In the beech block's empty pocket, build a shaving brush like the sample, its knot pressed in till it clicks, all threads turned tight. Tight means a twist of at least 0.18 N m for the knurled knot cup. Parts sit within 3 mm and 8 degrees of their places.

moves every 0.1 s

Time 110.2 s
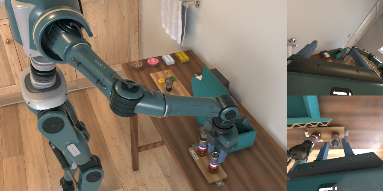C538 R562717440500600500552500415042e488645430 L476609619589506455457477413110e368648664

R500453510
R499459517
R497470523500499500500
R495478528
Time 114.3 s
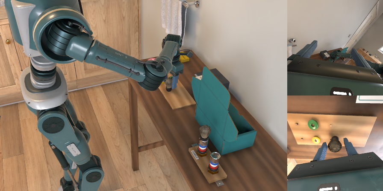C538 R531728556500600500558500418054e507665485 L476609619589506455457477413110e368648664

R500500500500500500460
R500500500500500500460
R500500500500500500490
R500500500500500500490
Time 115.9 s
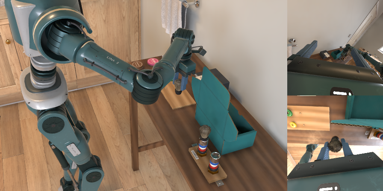C538 R536701517500600500557500418038e503650450 L476609619589506455457477413110e368648664

R510481447
R510483447
R510484447
R510484447
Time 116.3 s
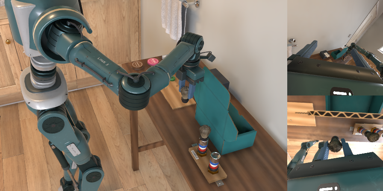C538 R541693492500600500558501418038e494644435 L476609619589506455457477413110e368648664

R511484447
R511485447
R512487446
R513490446
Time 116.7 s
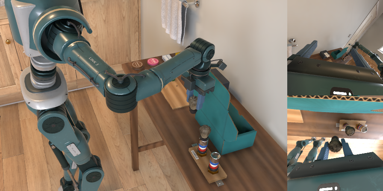C538 R545687470499600500558501418038e486638426 L476609619589506455457477413110e368648664

R516496447499500499500
R519504448
R522516453
R525528460500500500500
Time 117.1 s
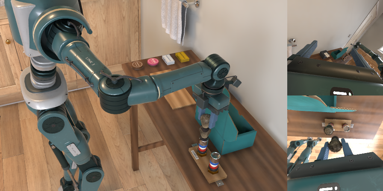C538 R553690449500600500558500418038e482636424 L476609619589506455457477413110e368648664

R525534468
R522533475
R516528484
R509523492500500499500
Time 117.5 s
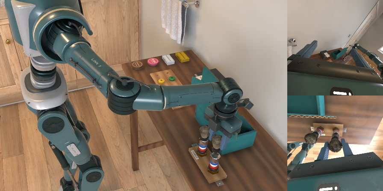C538 R561703439500600500558500418038e487641428 L476609619589506455457477413110e368648664

R503515498
R500507500
hold
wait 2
R500500501
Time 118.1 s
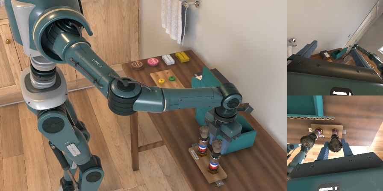C538 R562706439500600500558500419038e487642429 L476609619589506455457477413110e368648664

R500501502
R500503502
R500506501
R500508500
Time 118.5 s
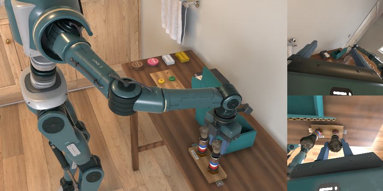C538 R562707440500600500558500419038e488643429 L476609619589506455457477413110e368648664

R500508500
R500507500e502499501
R500506500
hold
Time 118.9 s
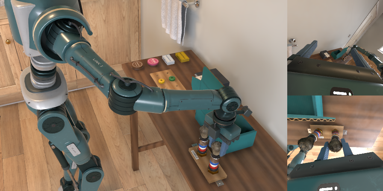C538 R562709440500600500558500419038e488643429 L476609619589506455457477413110e368648664

R500504500
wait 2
R500507500
R500510500
R500512500
R499515500
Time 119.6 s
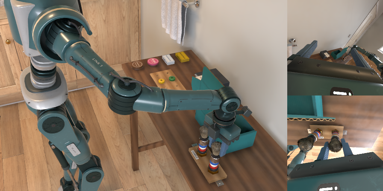C538 R562709440501600500558499418038e488643429 L475609619589506455457477413110e368648664

R499518500
R499520500
hold
R499521500500500502500
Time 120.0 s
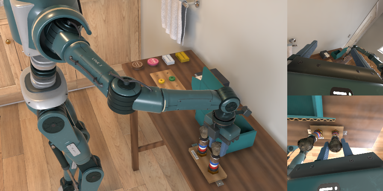C538 R562709440502600500558499418038e488643429 L475609619589506455457477413110e368648664

hold
hold
R499510499
R499502499
R499500499
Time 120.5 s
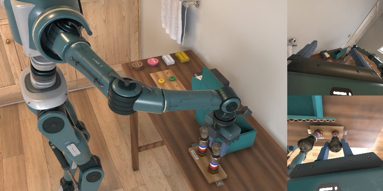C538 R562709440501600500558499418038e488643429 L476609619589506455457477413110e368648664

R498500500500500501514
hold
hold
hold
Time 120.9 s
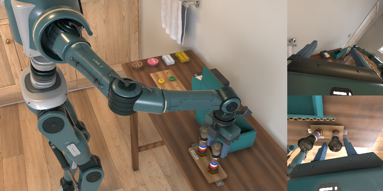C538 R561709440500600500558500418052e488643429 L476609619589506455457477413110e368648664

R500499500
R500492500
R500484500500500500517
R500476499
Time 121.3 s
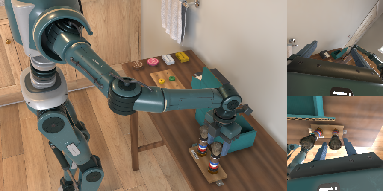C538 R562706440500600500558500418054e488642429 L476609619589506455457477413110e368648664

R499473498499500498500
R499477496498500494500
R498484495496500490500
R496489496495500488500
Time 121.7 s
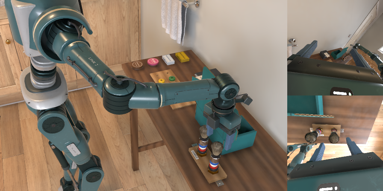C538 R561697438508600497557493418069e483638424 L476609619589506455457477413110e368648664

R493490499494500486500
R492492502494500486500
R492493506495500487500
R492493508496500489500
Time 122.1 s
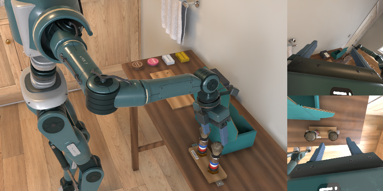C538 R558694439525596490555477419069e474632418 L476609619589506455457477413110e368648664

R490493509497500491500
R485491509
R481489510
R481490509500500500500
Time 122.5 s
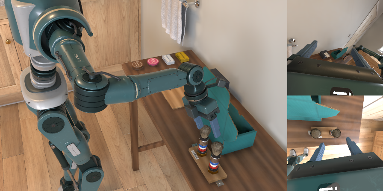C538 R552690443535593487552469420069e468628415 L476609619589506455457477413110e368648664

R484492507
R491495503
hold
hold
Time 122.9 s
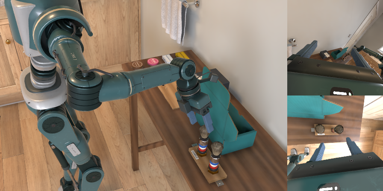C538 R548687445535593487552469420069e465626414 L476609619589506455457477413110e368648664

hold
hold
hold
hold
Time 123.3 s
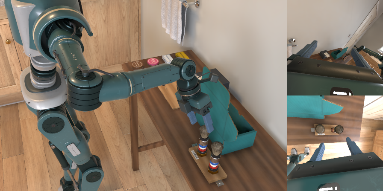C538 R548687445535593487552469420069e465626414 L476609619589506455457477413110e368648664

hold
hold
hold
hold
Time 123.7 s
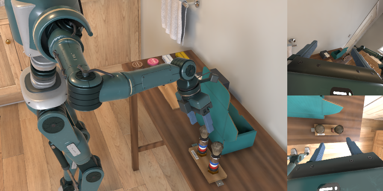C538 R548687445535593487552469420069e465626414 L476609619589506455457477413110e368648664

done
